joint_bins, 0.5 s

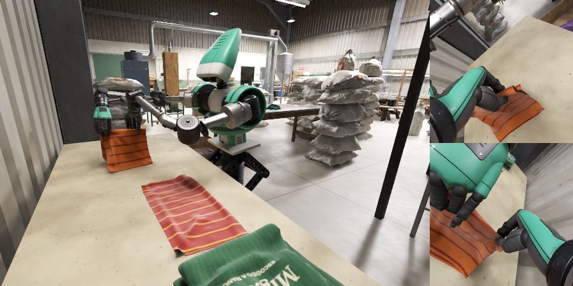R joints 95 37 -75 59 -64 82 111, 612 -177 999, 6 2 -100, 1 100 2, 0, tips 15 35 124, 21 48 125, 5 49 126, -13 47 122, -28 49 109. L joints 81 2 -60 78 80 -78 -23, 467 -173 998, 0 -2 -100, 0 100 -2, 0, tips 15 -32 124, 21 -46 124, 5 -47 125, -12 -47 122, -28 -86 110. Torso joints 230. Base. Camera 648 975 1268, -47 -83 -29, -87 49 1

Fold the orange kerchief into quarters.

141 136 132 143 133 141 147 0 128 128 128 128 128 128 128 128 128 128 128 128 128 128 128 143 129 133 139 137 118 145 0 128 128 128 128 128 128 128 128 128 128 128 128 128 128 128 127 128 128 128
